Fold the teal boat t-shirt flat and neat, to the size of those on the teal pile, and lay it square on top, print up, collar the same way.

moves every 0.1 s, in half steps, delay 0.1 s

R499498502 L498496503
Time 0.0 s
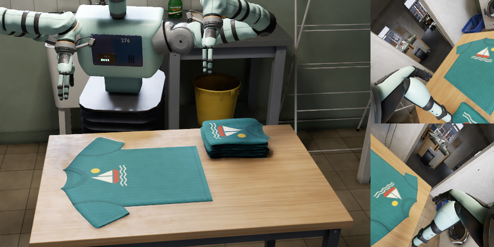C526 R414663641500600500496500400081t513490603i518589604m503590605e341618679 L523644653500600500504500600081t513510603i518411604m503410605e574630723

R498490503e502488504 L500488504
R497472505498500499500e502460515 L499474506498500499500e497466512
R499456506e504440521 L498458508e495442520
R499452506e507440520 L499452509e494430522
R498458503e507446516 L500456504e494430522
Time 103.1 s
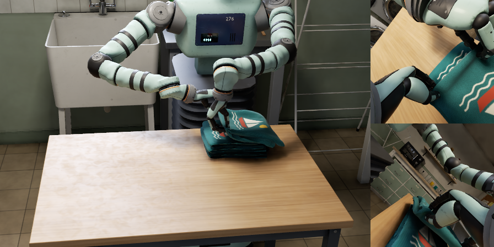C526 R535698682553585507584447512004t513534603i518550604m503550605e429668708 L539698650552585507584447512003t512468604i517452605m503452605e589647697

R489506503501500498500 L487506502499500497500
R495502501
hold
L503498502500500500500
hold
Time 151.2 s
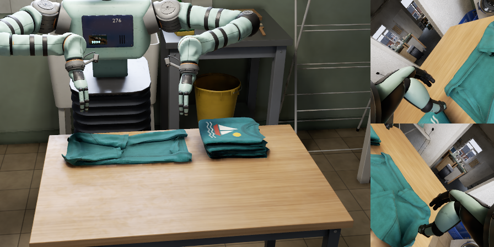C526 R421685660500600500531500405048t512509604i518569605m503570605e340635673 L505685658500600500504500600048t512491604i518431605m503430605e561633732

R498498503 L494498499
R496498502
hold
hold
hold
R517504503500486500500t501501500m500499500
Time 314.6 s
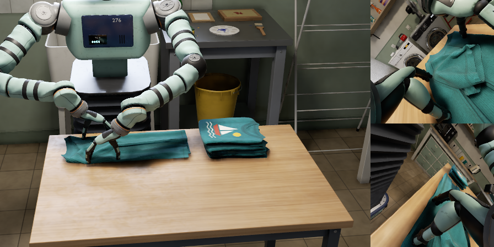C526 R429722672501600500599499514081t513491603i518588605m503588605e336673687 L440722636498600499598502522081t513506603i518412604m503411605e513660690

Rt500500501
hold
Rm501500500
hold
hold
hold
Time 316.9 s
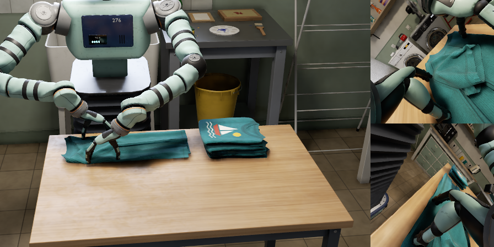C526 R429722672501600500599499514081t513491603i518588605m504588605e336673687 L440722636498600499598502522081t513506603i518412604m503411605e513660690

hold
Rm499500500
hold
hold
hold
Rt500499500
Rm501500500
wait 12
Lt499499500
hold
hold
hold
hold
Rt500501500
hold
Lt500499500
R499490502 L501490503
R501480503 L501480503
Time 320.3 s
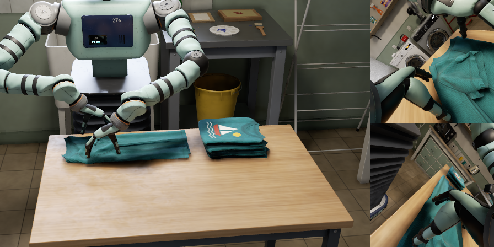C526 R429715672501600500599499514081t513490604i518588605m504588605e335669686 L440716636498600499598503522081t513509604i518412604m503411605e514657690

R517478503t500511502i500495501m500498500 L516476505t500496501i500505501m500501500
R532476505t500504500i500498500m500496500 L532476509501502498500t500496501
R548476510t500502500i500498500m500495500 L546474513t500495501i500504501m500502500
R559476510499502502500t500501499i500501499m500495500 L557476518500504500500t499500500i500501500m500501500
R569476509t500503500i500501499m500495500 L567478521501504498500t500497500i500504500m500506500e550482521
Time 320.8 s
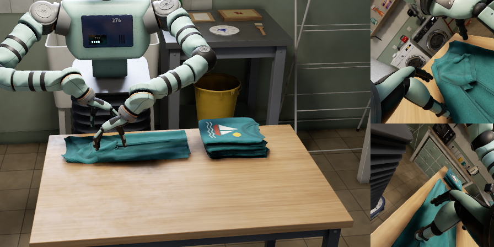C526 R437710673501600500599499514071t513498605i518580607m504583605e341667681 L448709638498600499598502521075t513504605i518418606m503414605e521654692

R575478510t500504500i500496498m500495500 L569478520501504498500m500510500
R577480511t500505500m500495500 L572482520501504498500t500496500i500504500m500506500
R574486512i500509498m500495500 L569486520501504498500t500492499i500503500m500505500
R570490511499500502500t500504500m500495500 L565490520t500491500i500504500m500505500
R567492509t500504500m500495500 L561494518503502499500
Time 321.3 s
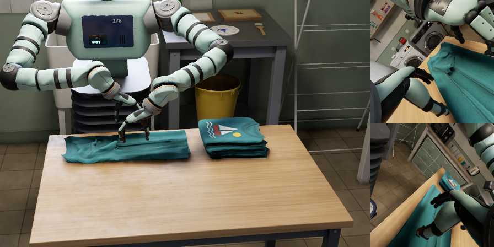C526 R458706676499600500599501514063t513504605i518582606m504576605e361666674 L467705643499600499599501517062t513497605i518423606m504423605e536650699

R564496510t500504500m500495500e564508501 L558498516t500497500i500503500m500505500
R562500509t500504500m500495500 L554500516500502500500t500498500i500504500m500505500
R560502508t500504500m500495500 L554500516499504502500t500498500m500505500
R562502509499500502500t500504500m500495500 L554504516501502503500t500498500i500504500m500505500
R562504509t500504500m500495500 L554506516500502504500t500497500i500504500m500505500
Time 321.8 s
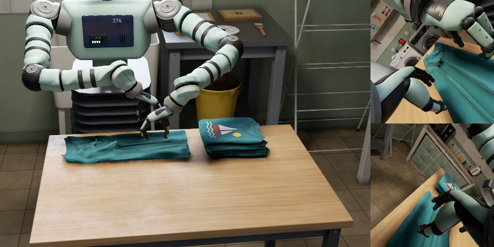C526 R477706678498600500599502514056t513509605i518586605m504569605e380666673 L484706647498600499599502515050t513492605i518428606m504431605e545649708

R562506509497502501500 L555508517500502504500i500504500
R562510509497502501500t500503500m500496500 L554508516500502504500t500497500i500504500m500504500
R565512508499500502500t500503500m500497500 L552512515500502504500t500497500i500505500e516502524
R565514508m500496500 L554514516500500504500t500496500i500505500m500504500
R564516510499500502500t499503500m500497500e571486529 L554516516499500506500t500496500i500505500
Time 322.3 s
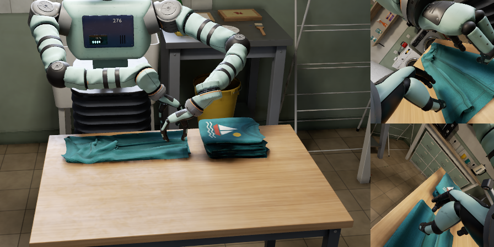C526 R495709680495600500599505513048t513514605i518586605m504563605e400665678 L499709651493600499599507513040t513488605i517434606m504436605e552650717

R564518510t499503500e573470530 L552518515499502506500t500496500
R544512505e549476522 L535512512t500496499i500504499m500502499
Rt500503500 Lt500499500i500501500m499500500
Rt500501500i500499500m500499500 Lt500499500m500499500
R496496500498500499500t501506499i500496501m500497499 L496496500500500500500m500499500
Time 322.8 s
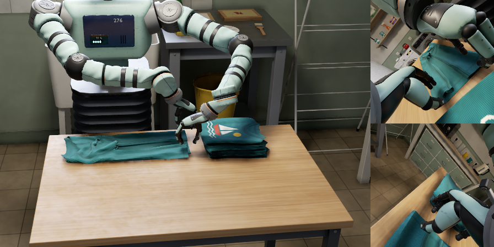C526 R507713681494600499599506513043t513517605i518586605m504560605e414660683 L509713653490599498599511513032t513484605i517439605m503439605e554652722

Rt501512497i500492502m500495499
Rt500501500i500501499m499500500
Ri500498499
Ri500497498 L496496502
hold
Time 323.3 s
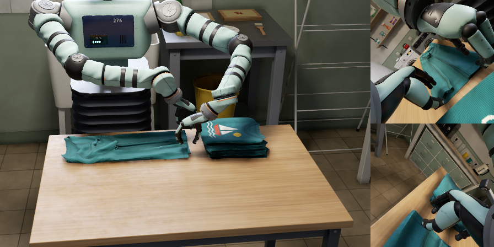C526 R507713681494600499599506513035t513521604i517577607m503559605e414660683 L509713653489599498599511513032t513483605i517439606m503438605e554652722

hold
Ri500496499
Ri500490500
Ri500489500
Ri500489500
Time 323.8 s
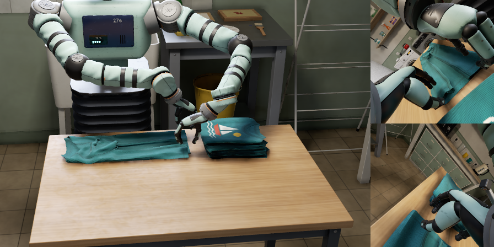C526 R507713681494600499599506513032t513519605i517569606m503559605e414660683 L509713653489599498599511513032t513483605i517439606m503438605e554652722

Rt500505499i500500499m500498500
R490496501499500497500t500499500i500502500m501500500 L499498502
R484496500501500494500t500502500i500495500m500498500e478502487 L499502502
R481496500502500492500i500495500e476502486 L497504501
R483496501501500494500t500503500i500495500m500497500 L497504501
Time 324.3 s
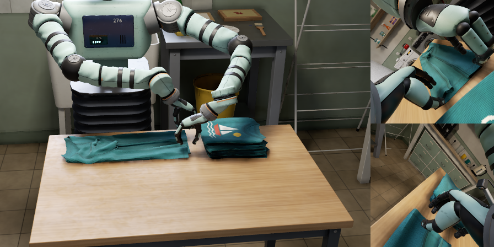C526 R505713681497600499599503513027t512520604i517562606m503558605e411660682 L509714653489599498599511513032t513483605i517439606m503438605e554653722

R487496502501500494500t500501500m501500500 L498504503
R490498501500500496500t500505499i500496499m500499500 L498504503
R495500501t500500501i500497500 L499504502
R497502501t500499500m500501500 L499504502
R499506502m500501500 L496504502
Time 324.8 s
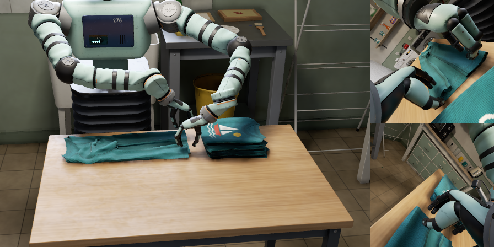C526 R503713680501600500599499513020t513524604i517557605m503556605e407662680 L509716653489599498599511513032t513483605i517439606m503438605e554654722

R499510502e506498501 L496504502
R501512503t500498500i500501500m500501500e509494501 L498504503
R502514504e511498504 L499504502
R501510503e509500505
R499502502
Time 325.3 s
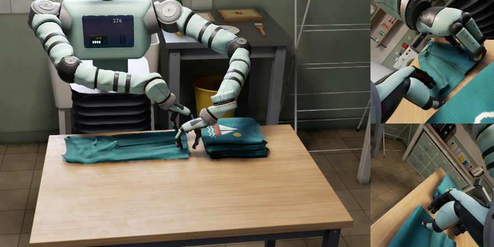C526 R504717681501600500599499513024t512521604i517558605m503558605e408661680 L509718653489599498599511513032t513483605i517439606m503438605e553655722

hold
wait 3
R496496502 L495496501
hold
hold
R497502501 L496502502
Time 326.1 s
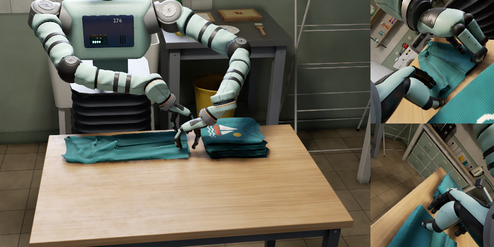C526 R504717680501600500599499513025t512521604i517558605m503558605e408661680 L508718653489599498599511513032t513483605i517439606m503438605e553655722

R499508502e506496501 L496508502
R500510504e508492502 L497510501
R499508502e507496504 L497510501
R499510502e507498504 L496510502
R499510502t500502500i500499500m500498500e505498503 L496510502t500497500i500502500m500502501
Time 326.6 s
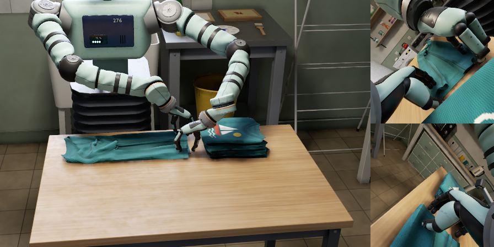C526 R504720680501600500599499513025t512521604i517558605m503558605e409660681 L508720653489599498599511513032t513483605i517439606m503438605e552657721

R496504502t501506499i500496499m500499500e503494499 L495504501t500495499i500504499m500501500
R495498501t501511497i500493498m500497499e501492498 Lt500490498i500507499m500502500
R493498500t502516495i500490497m500496498e499496497 L493502500t501484497i500510498m500504499
R493498500t501514496i500492498m500496499 L493500500t501484496i500510498m500505499
Rm500497499 L492498502t501488497i500508498m500505499
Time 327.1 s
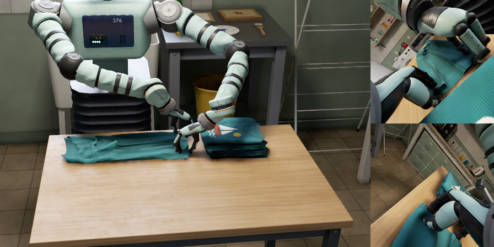C526 R503722680501600500599499513011t513529602i517551604m504555604e410658680 L507722653489599498599511513020t513475603i517444605m504441605e552658721

R495496501i500496499m500497500 L493498503t500492497i500507498m500504499
R495496501t500505499i500495499 L495498501t500495499i500505499m500503500
R495496501m500497500 L495498501t500496499i500505499m500503500
R492496502t500506498i500494498 L493498500t500495499i500505499
Rt500507498i500493498m500496499 L492498502t500494498i500506498m500503499
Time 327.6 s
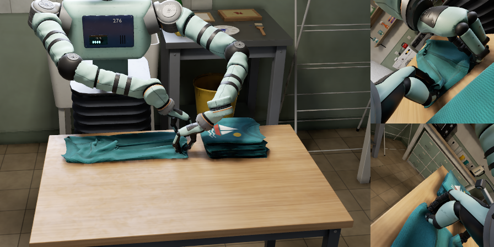C526 R502722680501600500599499513002t514535601i518549604m504552604e409658679 L506722653489599498599511513003t514465601i518451604m504447604e552658720

R495498501
L495498501t500493498i499507498m500502500
Rt500508497i499492497m500497499 Lm500502500
L497498501
Lt500492498i500508498m500502500
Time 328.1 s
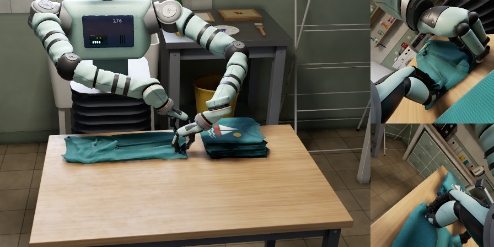C526 R502722680501600500599499513001t514535602i518549604m503550604e408658679 L505722653489599498599511513002t514465602i517452604m504450603e551658720

Rm500497499 Lt500492497m500502500
Li500508497
Lt500491496i499509496m500503499
hold
Li500509497
Li500509497
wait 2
R490488501 L490490501500500496500
R484478500 L484480500501500494500
R481474500 L480472498501500494500t500490497
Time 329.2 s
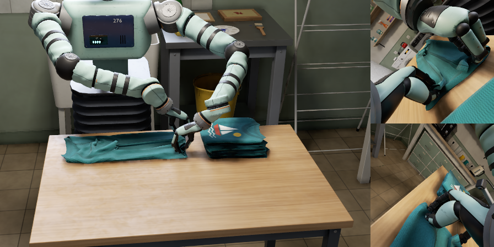C526 R501721680501600499599499513001t514535602i517549604m503549604e407658678 L504721653491600498599509513001t514465602i518452605m503452604e551658720

R479474499t501509497 L482472499500500493500
R481474500499500502500 L481472500500500493500
R483474501 L481474500501500494500t500490496i499510496m500502499
R482474499i500491497m500497499 L482474499501500494500m500503499
R482476499502500501500 L481474500501500494500
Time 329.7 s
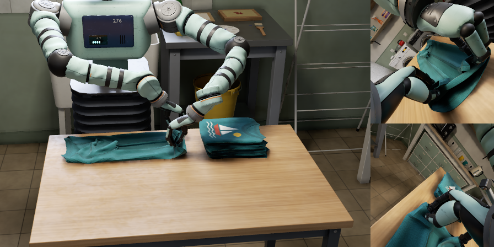C526 R496714679500600499599500513001t514536602i517549604m503549604e402653674 L499714652497600499599503513000t514465603i517451605m503452604e551653718

R488484500
Rt500509496m501496499
L499496502
R498498503i499491497
R493494503t500510496 L495492501
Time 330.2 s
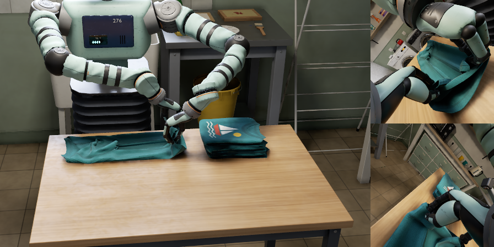C526 R494712679500600500599501513001t514535602i518548605m504549604e400651673 L498712652499600500599501513000t514465603i517451605m503452604e551651716

R478478498 L478478498
R461462495 L463464496
R454456496i499490497 L454456496
R454458498 L453456497
R457460498i499490496 L457458498e487478478
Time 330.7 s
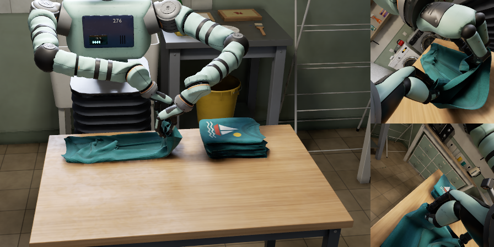C526 R486704678500600499599500513001t514535603i518548605m504548604e393647669 L490704651500600500599500513000t514465603i517451605m503452604e550648713

R458460496t500511496m500496499 L460458497
R457460498 L458460496
R459460499 L458460496
R461460495t501512495 L460460497
R461460495i500490496 L463460496
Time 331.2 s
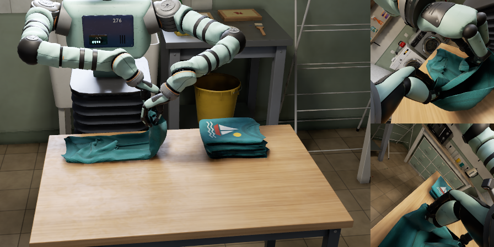C526 R475694677500600499599500513000t514535603i517548605m504548605e382639666 L479694649500600500599500513000t514465603i517451605m503452604e546642708

R463458496 L463458496
R463456496 L463456496
R463458496 L463456496
R464460497 L464458497
R464464497 L464464497
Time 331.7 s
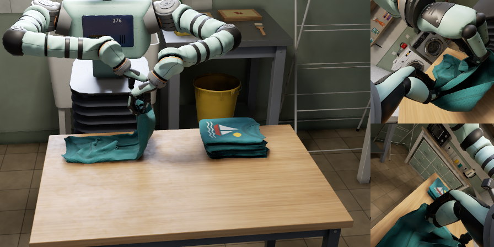C526 R465683675500600499599500513000t514535603i518548605m504548605e371632666 L469683648500600500599500513000t514465603i517451605m503452604e542637703

R465470496 L465470496
R465478496 L465478496
R464484497 L464484497
R463496496500500500500e464496506 L463496496499500497500
R463508496501500498500 L463506496
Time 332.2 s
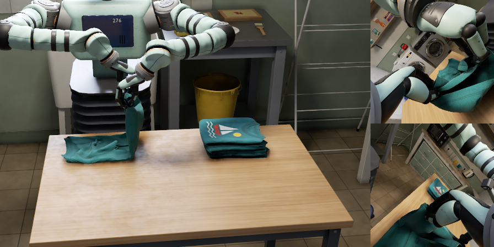C526 R456677674500600499599500513000t514535603i518548605m504548605e361627667 L459677646500600500599500513000t514465603i517451605m503452604e536634698

R463516496501500494500 L463516496500500496500
R464524495500500493500 L463524496500500493500
R463532496502500492500 L463530496501500491500
R463538496503500490500 L463536496502500489500e459504478
R463540496502500489500 L463538496500500488500
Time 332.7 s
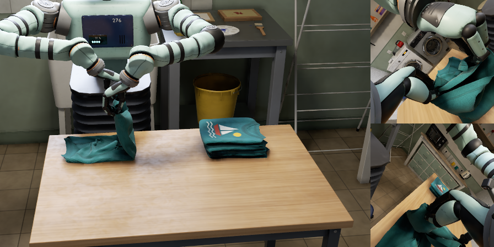C526 R446684672507600501599493513000t514535603i518548605m504548605e349633670 L449684644507600501599493513000t514465603i517452605m503453604e527635691

R463540496500500488500 L462538498500500488500
R463538496500500488500 L462538498500500488500
R462538498502500489500 L463538496499500490500
R460538497502500492500 L461536495501500491500
R459538494501500491500 L458536496501500491500
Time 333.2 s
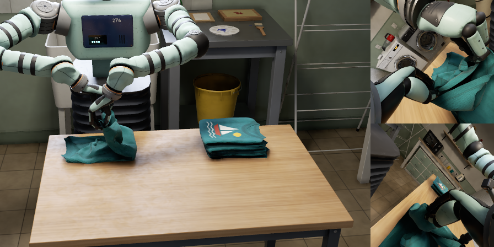C526 R435696670517598502598483513000t514535603i518548605m504548605e336644676 L439696643517598502598482512000t514465603i517452605m503453604e514638686

R459540494501500491500 L455538497499500490500
R456540495501500491500 L456540495499500490500
R456538495501500491500 L456538495501500491500t501489496
R458538496501500491500 L460536497501500491500
R464532497501500491500 L466530498498500492500
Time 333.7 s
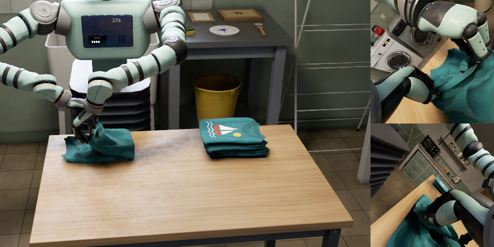C526 R423707668526596503596474513000t514535603i518548605m504548605e325653686 L427708641527596504596473512000t514465603i517452605m503453604e496643683

R472526497501500494500 L470526499499500495500i500511496
R478520498500500496500 L476520497499500495500
R482516499500500496500 L482514499499500495500
R486512501500500496500 L486510501500500496500
R488508500499500497500 L489506503499500497500
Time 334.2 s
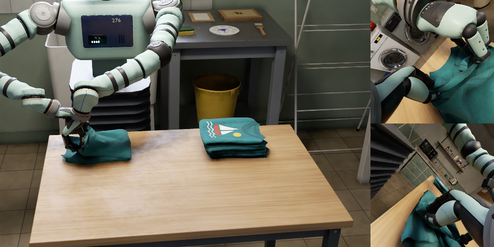C526 R416714667532595504594467512000t514535603i518548605m504548605e320660694 L419714640533594504594467512000t514465603i517452605m503453604e483647683

R495502501 L495502501
R501498503500500500500
hold
L502496504
hold
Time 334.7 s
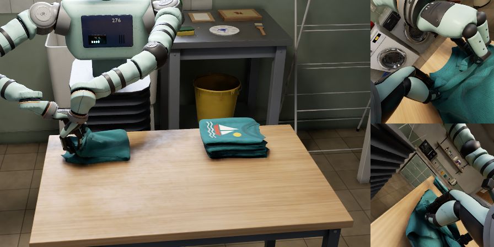C526 R415715667533594504593466512000t514535603i518548605m504548605e319661695 L418716639534594504593466512000t514465603i517452605m503453604e480648684

hold
R501498503
L503496502
L505496503
hold
L502498504
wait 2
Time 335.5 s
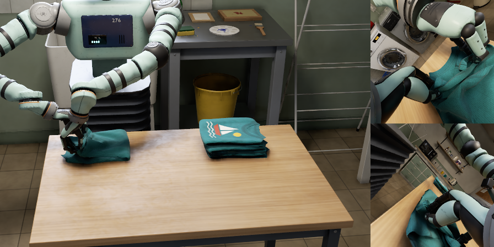C526 R415715667533594504593466512000t514535603i518548605m504548605e319662696 L418716640534594504593466512000t514465603i517452605m503453604e480648684

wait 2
R497498501 L496496502
R493498500 L492498502
R490498501499500502500 L490498501499500502500
R488498500 L490498501
R491498499501500503500 L492498502500500504500
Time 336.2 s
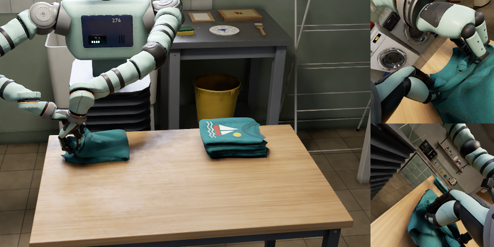C526 R413716667533594504594467512000t514535603i518548605m504548605e318661696 L417716639533594504593467512000t514465603i517452605m503453604e478649684

R491498499500500504500 L492498502
R491498499 L493498500
R490498501499500502500 L492498502499500502500
L493498503
hold
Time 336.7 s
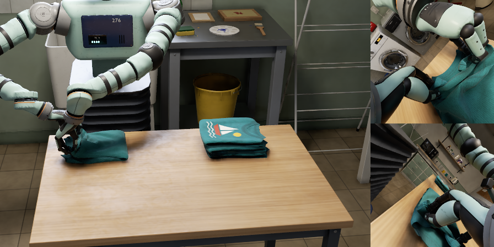C526 R410716666531595503594469512000t514535603i518548605m504548605e317660697 L414716639531595504594469512000t514465603i517452605m503453604e476650685

hold
L503496502
R502498501
hold
R498496503499500502500t500510496i499491496 L498496503499500502500t500491497i500509497m500502500
R492496502500500504500t499504499i500494498m500498499 L492496502500500504500t500494498i500507498m500501501
R488496500500500504500t499495501i500501500m500502500 L487496502500500504500t500495498i500506498
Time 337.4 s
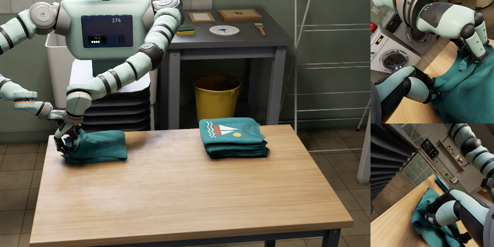C526 R409716666530595503594470513000t514535603i517548605m504548605e316660697 L413716639530595503594469512000t514465603i517452605m503453604e475650685

R487498499500500504500t499493501i501503500m500504500 L487496502500500504500t499499499i500503499m500499500
R486498501500500504500t499489501i500507500m499507500 L487496502500500504500t499507501i501496500m500495500
R487496502500500504500e497486498 L487496502500500504500t499509501i501494500m500494500
R490496501500500504500i500505500m500505500 L490496501497500505500t499509501i501493500m500495501
R491496499500500504500t500496500i500503500 L492496502497500505500t500508500i500493500m500494500
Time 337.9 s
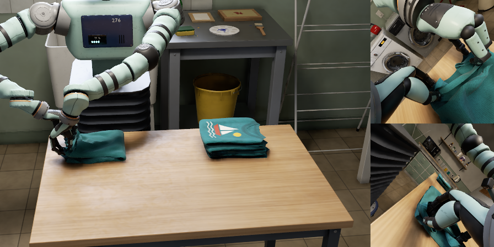C526 R405716666526596503596474513015t513526604i518553605m503553605e315657698 L409716638526596504596473512009t513470604i518450605m503449605e472651686

R491496499499500506500t500495500i500505500m500505500 L492496502500500504500t500505500i500496500m500496500
R492496502 L493496500500500504500t500505500i500495500m500495500
R492496502500500504500t500495500i500505500m500505500 L495496501500500504500t500504500m500496500
R493496500499500506500t500496500i500504500m500504500 L496496502499500506500t500506500i500495500m500495500
R495494501t500496500i500504500m500504500 L499492502i500496500m500496500
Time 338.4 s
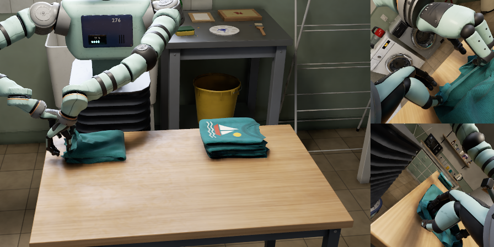C526 R402716665522598503597478513027t512519604i518559605m503559605e314654698 L406716638522597503597478512025t513479604i518442605m503442605e470652686

R495490501500500504500 L499488502498500503500m500496500
R495484501500500504500t500498500 L499482502500500504500t500503500i500497500
R495476501500500504500 L499476502500500504500
R495470501500500504500t500498500i500501500m500502500 L501470503499500506500t500502500i500498500m500498500
R496466502500500504500 L501466503e514480492
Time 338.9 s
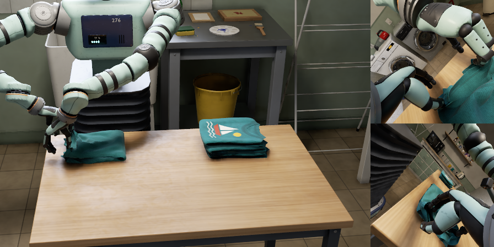C526 R400713665518598502598482513035t512516604i518563605m503563605e313650698 L405713637518598502598482512035t513484604i518437605m503437605e472651686

R499462502500500504500t500498500i500502500 L501462503500500504500t500502500i500498500m500498500e510478492
R497460501499500506500 L502458501500500504500
R499468502 L502466501500500504500
R501484503
L502494504
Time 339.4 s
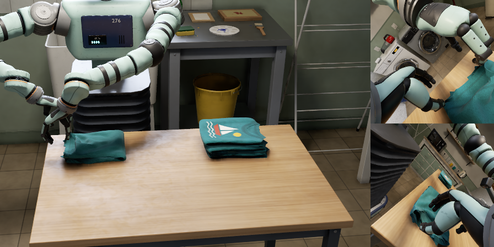C526 R398704665514599501598486513039t512514604i518565605m503565605e312644697 L404704637514599501598486513039t512486604i518435605m503435605e477646683

hold
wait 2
R502496504
R505496503
hold
hold
